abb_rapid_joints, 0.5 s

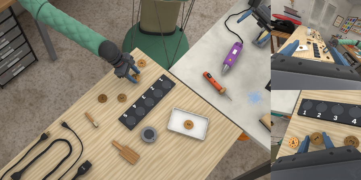R joints 92 60 -100 122 -82 45 -21, 670 -144 33, 14 60 -79, 97 -22 0, 44. L joints 59 98 -53 140 -38 7 -37, 574 312 312, 66 -75 -7, -74 -66 13, 110. Torso joints 580. Camera 1356 -144 1324, -43 0 -90, -5 100 3
T_ROB_R: MoveAbsJ [91.7,59.8,-100.3,122.1,-81.7,45.2,-20.5], vmax, fine, tool0;
T_ROB_R: g_MoveTo 44.0;
T_ROB_L: MoveAbsJ [59.5,98.0,-52.7,140.0,-37.8,7.3,-37.4], vmax, fine, tool0;
T_ROB_L: g_MoveTo 110.0;
Set_torso [580.4];

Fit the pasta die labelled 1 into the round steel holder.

T_ROB_R: MoveAbsJ [95.5,56.9,-102.6,123.0,-101.2,44.1,14.1], vmax, fine, tool0;
T_ROB_R: g_MoveTo 34.5;
T_ROB_L: MoveAbsJ [58.5,98.1,-51.3,139.9,-38.6,7.4,-36.1], vmax, fine, tool0;
Set_torso [576.6];
